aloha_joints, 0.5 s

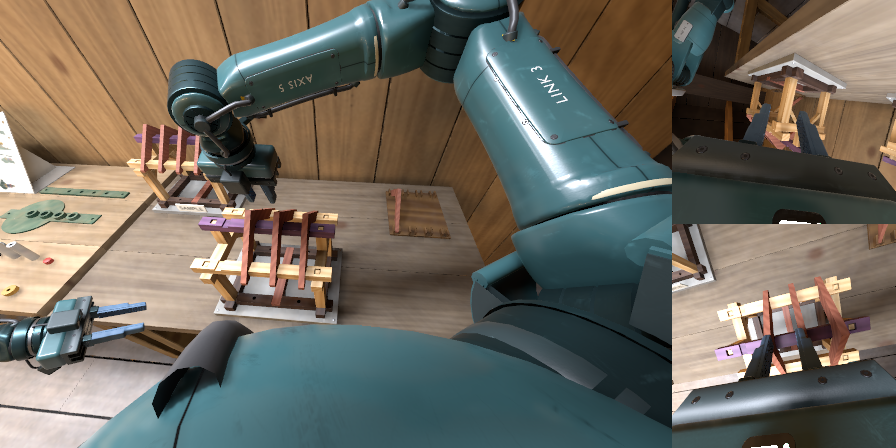R joints 113 15 -107 98 -86 83 110, 472 -43 324, 27 -15 -95, -50 -86 0, 32. L joints 56 63 -89 73 -22 68 63, 434 275 132, 0 -91 -41, 100 0 0, 38. Torso joints 473. Base. Head -25 48. Camera 101 -33 619, 61 -28 -74, -42 -91 0
[0.983, 1.097, -1.557, 1.265, -0.382, 1.191, 1.099, 0.34, 1.976, 0.270, -1.870, 1.713, -1.502, 1.445, 1.920, 0.29, 0.473, 0.000, 0.000, 0.000, -0.438, 0.839]

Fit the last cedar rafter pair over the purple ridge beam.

[0.982, 1.097, -1.557, 1.265, -0.383, 1.190, 1.098, 0.34, 1.990, 0.607, -1.970, 1.843, -1.576, 1.382, 1.721, 0.29, 0.473, 0.000, 0.000, 0.000, -0.437, 0.839]
